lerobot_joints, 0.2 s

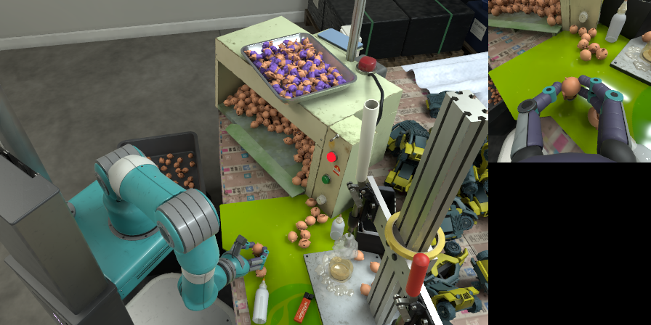R joints 104 63 129 -75 -74 98, 204 -258 801, 91 -3 -42, -3 -100 0, 21, tips 0 -17 122, 10 19 123, -10 17 123. Torso joints 540. Camera -274 -609 1710, 55 44 -71, 60 -80 -3
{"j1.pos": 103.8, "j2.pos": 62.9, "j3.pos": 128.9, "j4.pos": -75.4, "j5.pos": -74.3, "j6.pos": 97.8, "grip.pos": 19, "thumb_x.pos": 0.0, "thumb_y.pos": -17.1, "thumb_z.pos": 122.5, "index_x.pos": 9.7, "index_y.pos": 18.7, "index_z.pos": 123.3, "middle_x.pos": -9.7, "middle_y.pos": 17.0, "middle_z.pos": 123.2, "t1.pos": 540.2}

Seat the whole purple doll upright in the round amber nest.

{"j1.pos": 103.8, "j2.pos": 62.5, "j3.pos": 129.2, "j4.pos": -75.4, "j5.pos": -74.4, "j6.pos": 98.0, "grip.pos": 3, "thumb_x.pos": 0.0, "thumb_y.pos": -7.6, "thumb_z.pos": 119.2, "index_x.pos": 9.7, "index_y.pos": 12.8, "index_z.pos": 121.7, "middle_x.pos": -9.7, "middle_y.pos": 12.5, "middle_z.pos": 121.2, "t1.pos": 540.3}
